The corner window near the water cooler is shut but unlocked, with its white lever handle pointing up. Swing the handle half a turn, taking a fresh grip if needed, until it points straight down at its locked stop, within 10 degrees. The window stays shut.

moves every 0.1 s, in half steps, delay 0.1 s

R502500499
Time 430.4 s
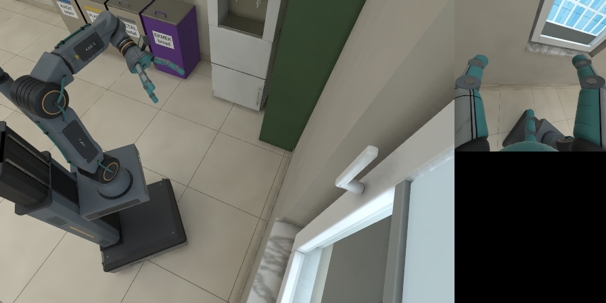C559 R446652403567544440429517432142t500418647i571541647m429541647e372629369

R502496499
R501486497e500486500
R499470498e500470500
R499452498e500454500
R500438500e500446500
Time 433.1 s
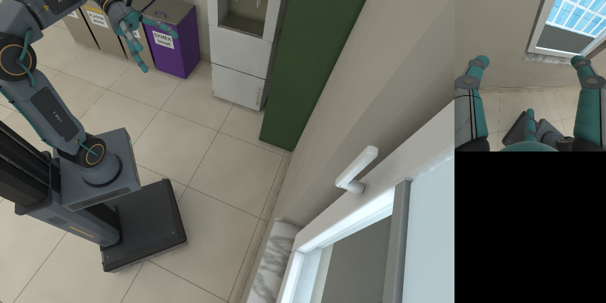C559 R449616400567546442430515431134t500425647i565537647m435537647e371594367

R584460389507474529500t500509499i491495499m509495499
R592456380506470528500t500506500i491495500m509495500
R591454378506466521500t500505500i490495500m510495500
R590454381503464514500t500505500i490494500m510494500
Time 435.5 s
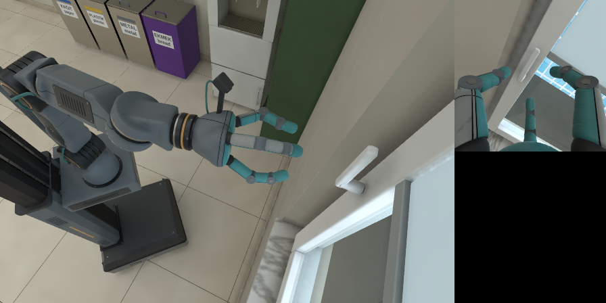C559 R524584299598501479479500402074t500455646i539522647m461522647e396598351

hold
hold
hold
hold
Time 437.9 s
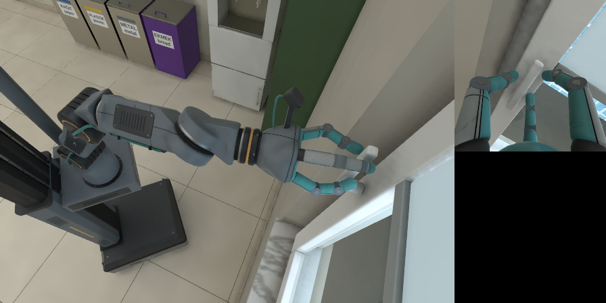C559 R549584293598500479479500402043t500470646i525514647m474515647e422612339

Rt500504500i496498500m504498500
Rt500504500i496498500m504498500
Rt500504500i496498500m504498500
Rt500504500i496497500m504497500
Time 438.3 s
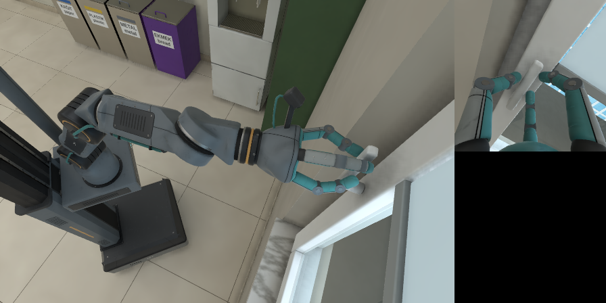C559 R549583293598500479479500402033t500476646i521512647m479512647e422612339

Rt500504500i496497500m504497500
Rt500499500i496497500m504497500
Ri495497500m505498500
Ri495497500m505497500
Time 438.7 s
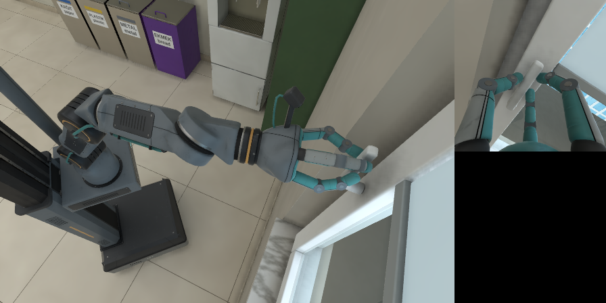C559 R549583293598500479479500402026t500476647i517510647m483510647e422612339

Ri494497500m505497500
R499498498506500500500i494496499m505497499
R496500491518500497500i494496499m506496499
R495504481536500493500i494495499m506496499
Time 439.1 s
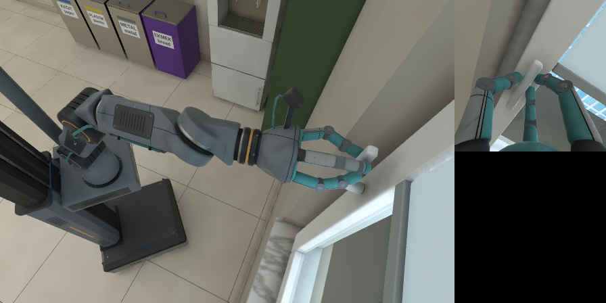C559 R549583293598500479479501402020t500475647i512508648m488508647e422613339

R490508467555500488500i499499499
R486514456577500484500t500502499m505496499
R480524448595500481500m505497500
R478538446609500478500t500505498i496498498m503498498
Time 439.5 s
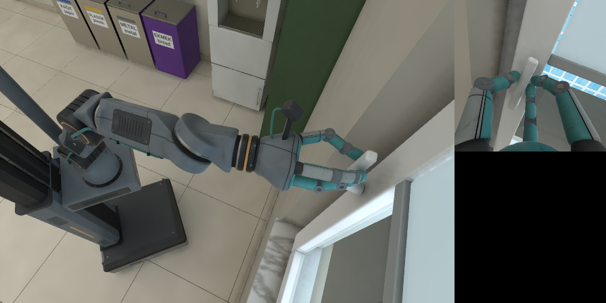C559 R547585288598500479480532407016t500471647i509505646m493504647e421613337

R478550448619500476500t500512496i488493494m509494493
R481560454623502475500t500518493i482489488m515491487
R484570463628502476500t500520492i481489487m517490487
R489576476628500476500
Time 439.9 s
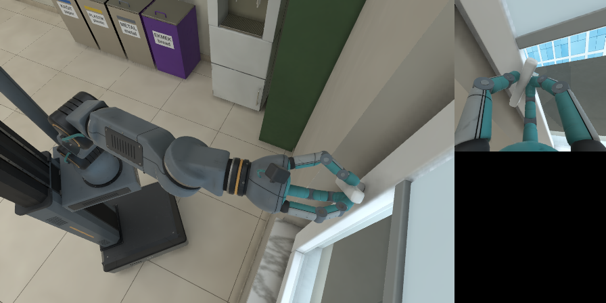C559 R544592281598499479489583445010t500473647i506502645m495503645e418611335

R493580488628500476500
R499582503626500476500
R506580515626500476500i483491488
R511576530628500477500
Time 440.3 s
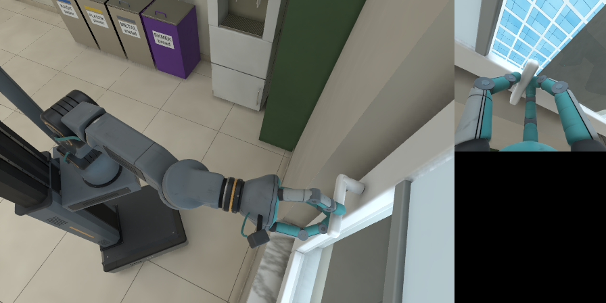C559 R543604279598499478504599511010t500475646i506503645m495504645e416610336

R516570543628500477500t500516494
R522562552626498478500
R524550559624498477500
R526538563616498478500
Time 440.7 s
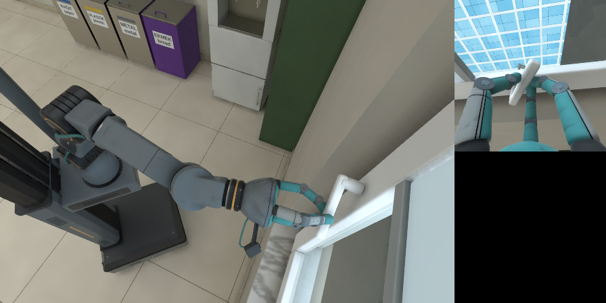C559 R545614285598499478517569571010t500476645i506504646m495505646e416609339

R526526563608498481500
R524514557594498482500
R522506552580498485500
R518500542564498489500
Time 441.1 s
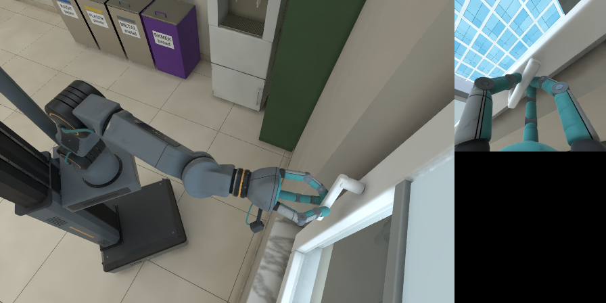C559 R548618293597500477522517596010t500476645i506504646m495505646e418609342

R515498533548498491500
R511498524532498494500
hold
hold
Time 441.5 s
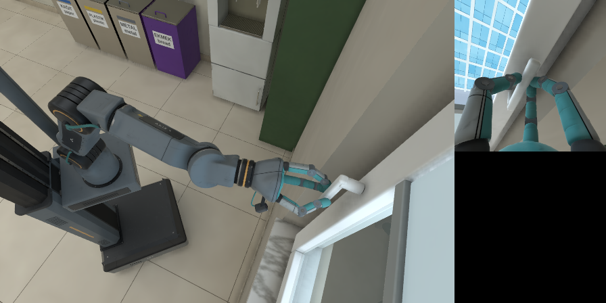C559 R550618297597500477523490597010t500476645i506504646m495505646e418609344

hold
Ri482489487
hold
R505500509t500511496i486492490m513491490
R505500507498496501500t500504499i495497497m505497497
R504500505494496500500t500499500i501501500m499501500
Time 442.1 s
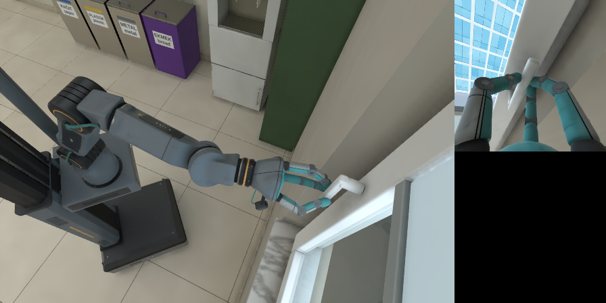C559 R550618297597501477523489597010t500475645i506504646m495505646e418609344

R503502501490496502500t500497500i503502500m497502500
R500502500488498502500t500496500i504502500m496503500
R492502501t500483500i521512500m477512500
R480500503t500467500i531517501m469516501
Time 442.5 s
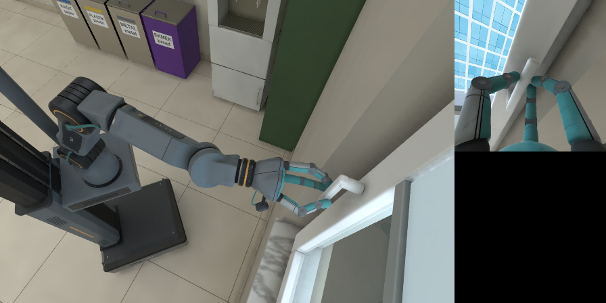C559 R550618297598501478522494597020t500470646i510506646m491508646e418609344

R454498509t500464501i536521501m463519501
R427498515t500478500i527516500m472515500
R395498522t500495500
R373498526t500505500
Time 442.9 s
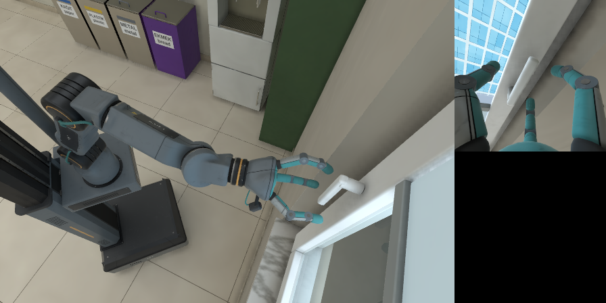C559 R543618299598500478522495597101t500434647i548528647m453528648e410604346

R368498528t500506500
R376498528
R400500523
R425500516
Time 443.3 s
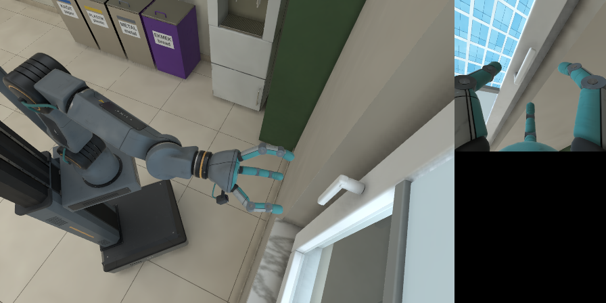C559 R523618303598500478522495597104t500440647i551530647m449530647e393597353

R455500511
hold
R493500503498500501500
hold
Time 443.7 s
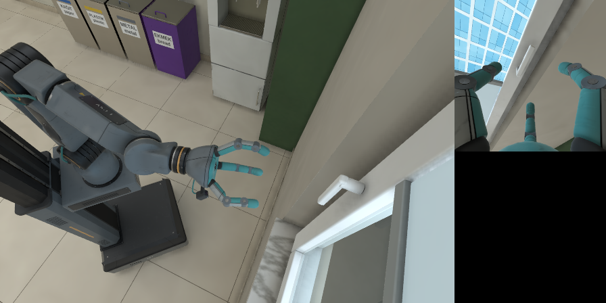C559 R515618305598500478522495598104t500440647i551530647m449530647e388596355

R500500500
hold
hold
hold
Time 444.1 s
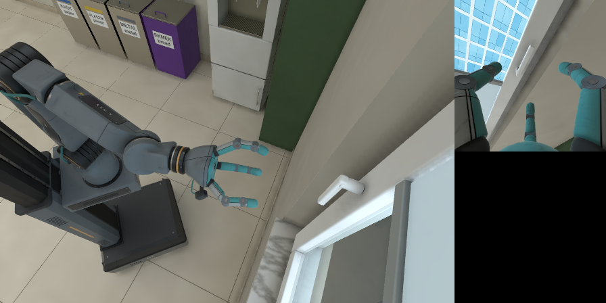C559 R515618305598500478522496598104t500440647i551530647m449530647e388596355

hold
hold
hold
hold
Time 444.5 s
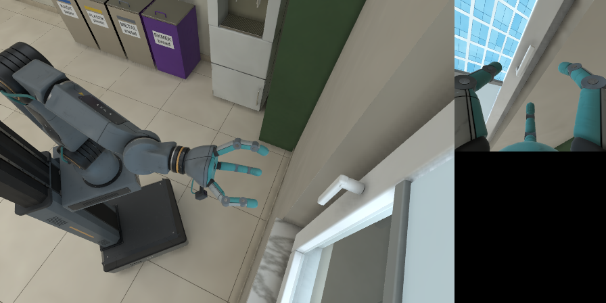C559 R515618305598500478522496598104t500440647i551530647m449530647e388596355

done
